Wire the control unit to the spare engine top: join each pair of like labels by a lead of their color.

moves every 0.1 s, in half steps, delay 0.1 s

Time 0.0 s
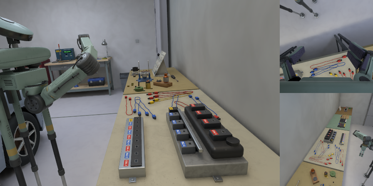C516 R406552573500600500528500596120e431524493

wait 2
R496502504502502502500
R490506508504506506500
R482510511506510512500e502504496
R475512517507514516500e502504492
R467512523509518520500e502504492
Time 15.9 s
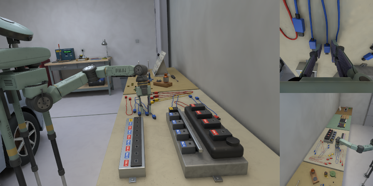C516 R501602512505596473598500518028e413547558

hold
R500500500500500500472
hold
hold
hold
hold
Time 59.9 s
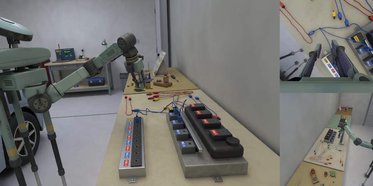C516 R495558499514596523586500449031e422532539

R469524579476472513500e464516561
R469534577476472513500e458514563
R472540571476472511500e454518562
R474550565474472509500e460534563
R478562559472472507500e456534561
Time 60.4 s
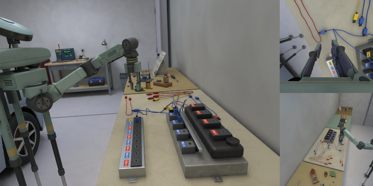C516 R486569520500600499597500474031e411538556

R482570547474474507500e456532553
R487576536474472505500
R491578524474474503500
R496576514474474503500
R498556506480480501500
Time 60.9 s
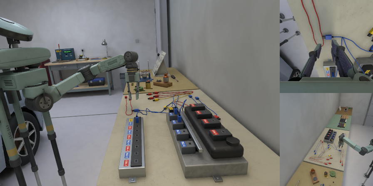C516 R484588527499597476600500498031e402550568

R500538502488488500500
R500520502
R500508500498498500500
hold
hold
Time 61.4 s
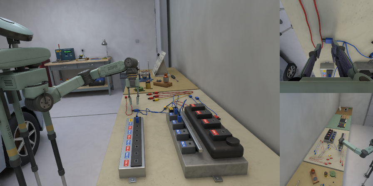C516 R484592527501596472600500502031e400555570

hold
R502500500500504500500
R502500500500510500500
R504500498498518500500
R504500498496528500500
R506500500496536502500
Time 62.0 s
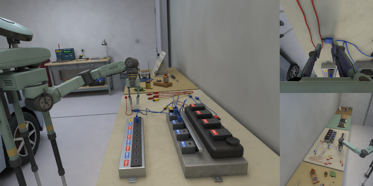C516 R484592527497596471599500490031e402556569

R506500500496540502500
R506500498496540502500e525484479
R504500500496538502500e517476481
R504498500496538502500e521470477
R506500498496538502500e523476475
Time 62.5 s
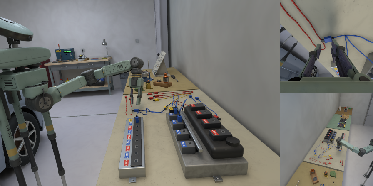C516 R485592527486594470591501459031e409552564

R506500498496540502500e527474471
R506500498496540502500
R506500498496538502500e529484469
R506500498496538504500e525482467
R506498498498538504500
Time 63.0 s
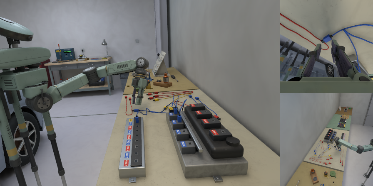C516 R487592526474593474571500430031e416547556

R506500498498538504500
R506502498498540504500e525488463
R504500498498540504500
R504498496498538504500
R504500496498538504500e525484461
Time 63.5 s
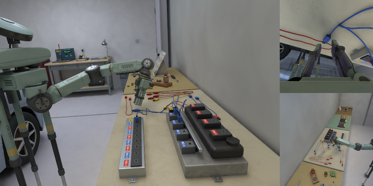C516 R489591526462591483539500408031e423546546

R506502498500538504500e522470455
R506498498500540504500e520468451
R504498496500538504500e517476457
R504500496500536504500e515480460
R504500498500532504500e511484466
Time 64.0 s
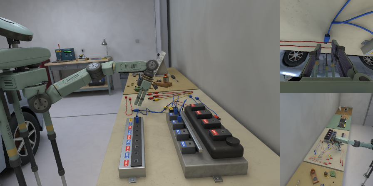C516 R490591525455589497506500400031e428540535

R502500498500522502500
R502500498500512502500
R500500500
hold
hold
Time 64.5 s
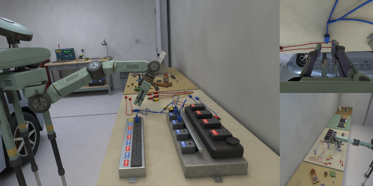C516 R490591525453588502495500400031e429539532

R500512500500500488500
R500524500499500476500
R498526500499500470500
R500526498499500470500
R500530496499500482500e471498537
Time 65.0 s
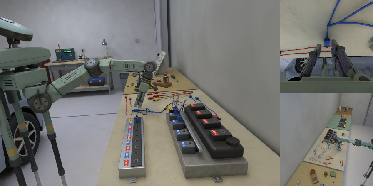C516 R490596524468595502494501400031e420532542

R500532498e491518524
R500526500
R500516502
R500508500
hold
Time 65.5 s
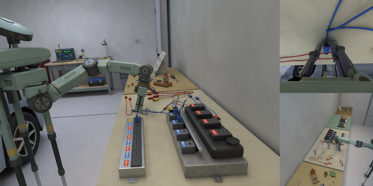C516 R490602524473596502494500400031e419535545

hold
R500502500500500500469
hold
hold
hold
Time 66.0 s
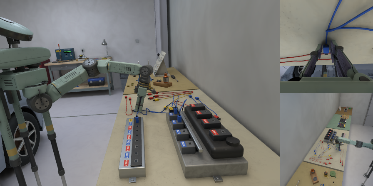C516 R490602524473596502494500400018e419535545

hold
hold
R500500500
hold
R500500502
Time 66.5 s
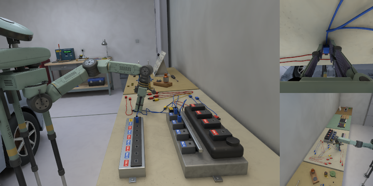C516 R490602524473596502494500400018e419535545

R500498514
R499492532
R498480558500498496500
R499466578500496490500
R497440578499496484500e455484539
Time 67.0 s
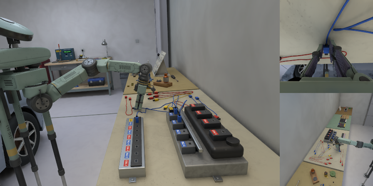C516 R490598535476597501496500400018e416534549

R496420558499496478500e448486544
R501406516501496474500e453482534
R507406470501498474500e469484519
R514418432501498476500e488492506
R519434415499498476500e500500500
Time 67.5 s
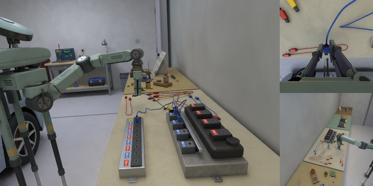C516 R492574533500600501499501400018e406530556

R521446405499498476500e508508496
R521452401499500474500e514504490
R523458397499500474500e520508487
R523460397499500474500e523506483
R523462397499498474500e531512477
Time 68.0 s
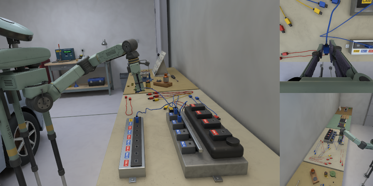C516 R497562507523597501500501400018e410531553

R523462399499498474500e529502471
R523464397499500474500e533504467
R519464397499500474500e533504463
R518468393499500474500e533502459
R514472390501500474500e538508455
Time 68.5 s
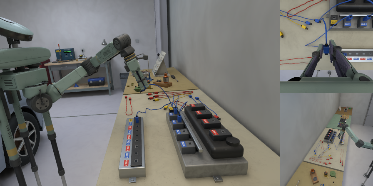C516 R503553480544590501501500400018e419532543

R508476390501500472500e536506453
R504484390499500472500e536510451
R500488390499500474500e536512447
R496492388499500474500e532504443
R490498386501500474500e528498437
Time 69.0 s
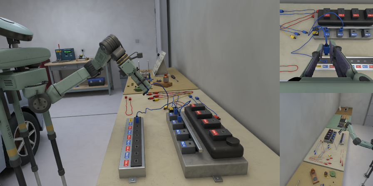C516 R503550454562578501501500400018e428534530

R484504385501500474500e532514433
R480510387499500474500e532518431
R478516389499500474500e524508431
R474518389501500472500
R474522393501502474500
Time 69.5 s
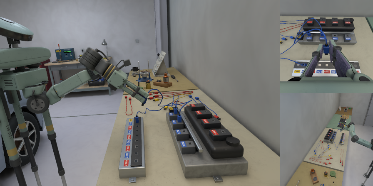C516 R497553422580559502502500400018e435535511

R471534395501502474500
R471546399499500474500
R469560411499500474500
R468576425501502474500
R474582451501502476500
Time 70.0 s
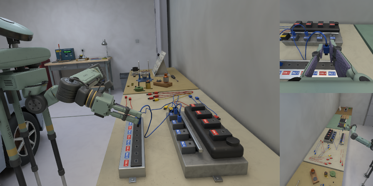C516 R490566400591541502502500400018e438539490

R479580473501500480500e505524462
R486560492498500486500e503514478
R490538498
R496518500500500498500
hold
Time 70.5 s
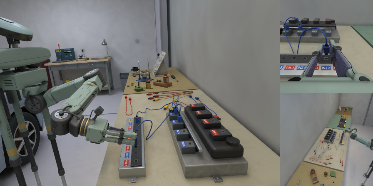C516 R487579397595530501501499400018e439544484

R500500500
hold
hold
hold
R500510500500500496500
R498520500500502494500
